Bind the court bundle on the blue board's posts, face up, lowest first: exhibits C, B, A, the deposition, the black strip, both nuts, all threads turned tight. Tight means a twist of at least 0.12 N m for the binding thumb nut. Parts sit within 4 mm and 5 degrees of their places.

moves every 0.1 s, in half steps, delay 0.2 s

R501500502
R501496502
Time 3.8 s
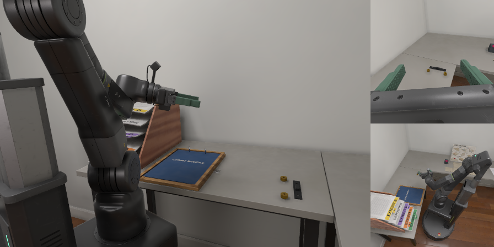C513 R507531446597524497497497400110e436474370

R501484502e500484500
R500468500e500466500
R500456500e501458497
R501448502e500462493
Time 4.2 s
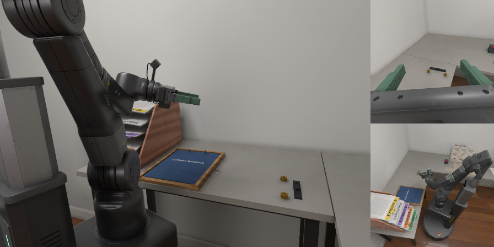C513 R507527446597524497497497400110e436471370

R499452503e501462494
R499460503e502460499
R501464502e499458503
R501460502e498458501
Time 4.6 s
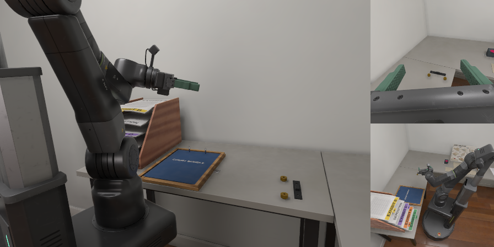C513 R507518446597524497497497400110e436464368

R501460502e500458500
R501462502e501458502
R501470502e500456507
R501484502e501468509
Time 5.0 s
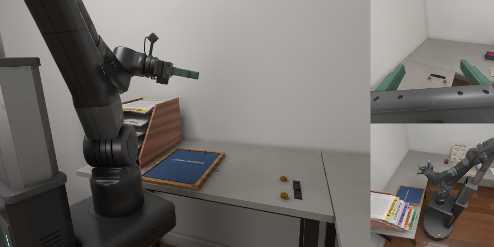C513 R507508446597524497497497400110e436453369

hold
hold
hold
hold
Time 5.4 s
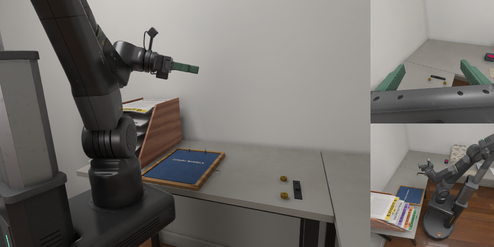C513 R507506446597524497497497400110e436449370

hold
B497498500
B492493500
B484487500
B476481499
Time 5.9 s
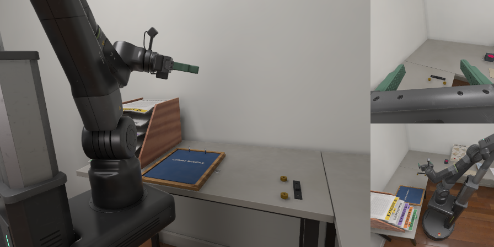C513 R507506445597524497497497400110e436449368

B469476499
B463471499
B458466499
B453463499
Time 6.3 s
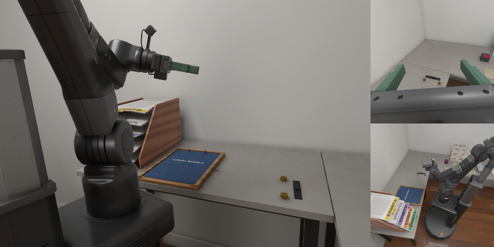C513 R506506431597524496497497400110e435449352

B450461499
B448459499
B447458498
B447458498
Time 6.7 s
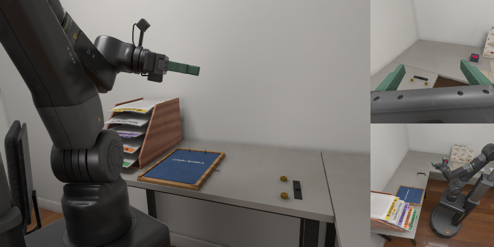C513 R505506407597524496497497400110e434449332

B448459499
B450461499
B454463499
R499500503 B458467499
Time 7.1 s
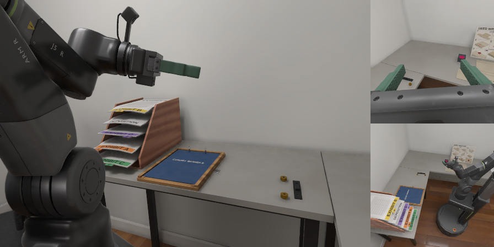C513 R503506377597524496496497400110e431449302

B464471499
B470476499
B476481499
B483487500
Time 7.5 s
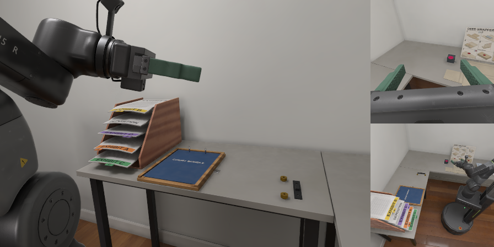C513 R501506351597524496496497400110e429449274

B492494500
hold
hold
hold
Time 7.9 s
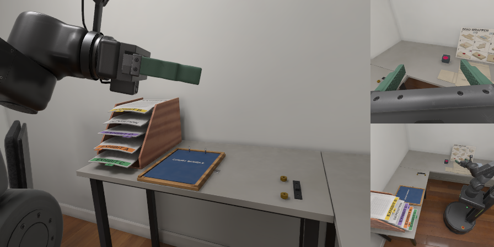C513 R500506343597524496496497400110e429449269

hold
hold
hold
hold
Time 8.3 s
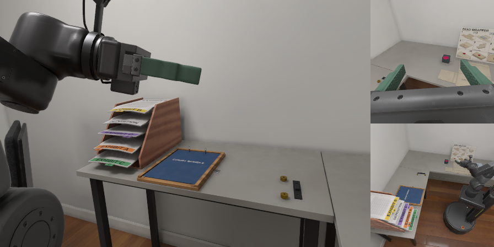C513 R500506344597524495496497400110e429449269

R501502504501500502500
R501506509505500504500
R499510517509498511500
R498516526516496516500
R494522535520496520500
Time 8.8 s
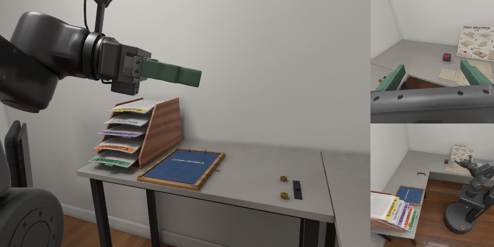C513 R500507345596526496496500400110e429449269

R488526544524496525500
R483528557529494533500
R475530567535492539500
R465528578540494543500
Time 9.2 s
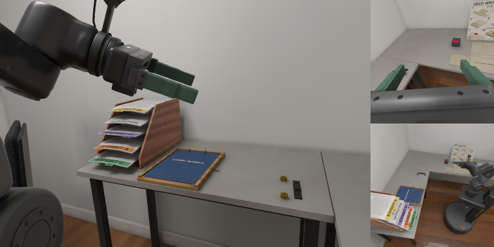C513 R498513355589545507498519402110e431448270

R453524591545494547500
R439516603549494552500
R423506611553494558500
R409492620556494563500
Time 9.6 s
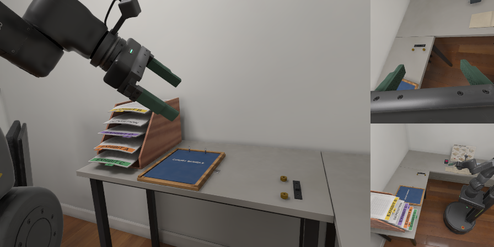C513 R488518374568567530490549413110e434447273

R395484625555494569500
R382488626551498574500
R371496624545500578500
R363498620539504584500
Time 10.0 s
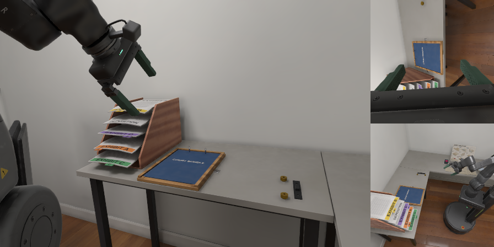C513 R469516397535574557466567434110e436446276

R363490615534508588500
R367480610531512590500
R374472603529518591500
R384468596525522592500
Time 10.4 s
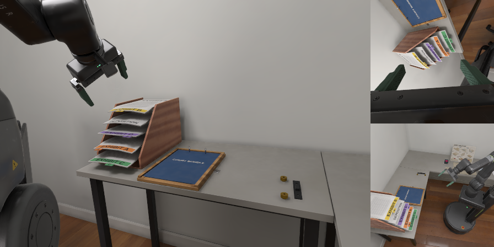C513 R440514423495563577425548455110e439442291

R398466589522524591500
R413470582518528589500
R423476573514532587500
R437484564510534584500
